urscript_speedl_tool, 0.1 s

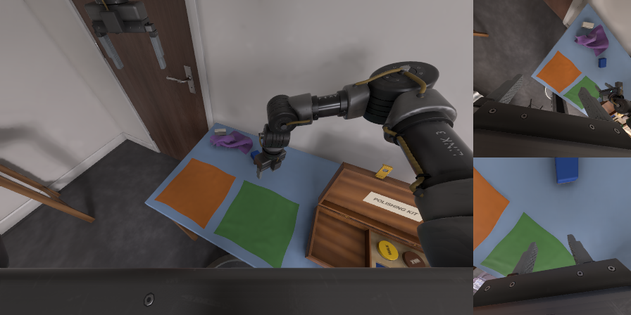R 122 549 357, 0 100 0, 86 0 51, 59. L -266 180 475, 0 100 0, 100 0 0, 110. Base. Head 0 52. Camera 649, 0 78 62, 100 0 0

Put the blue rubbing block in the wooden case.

speedl(in_tool([0.145, 0.067, 0.009, 0.01, -0.02, 0.13]), a=5) # right
rq_move(117) # right
speedl(in_tool([0.000, 0.000, 0.000, 0.00, 0.00, 0.00]), a=5) # left
rq_move(0) # left
set_base([0.000, 0.000, 0.00])
set_head([0.00, 0.00])
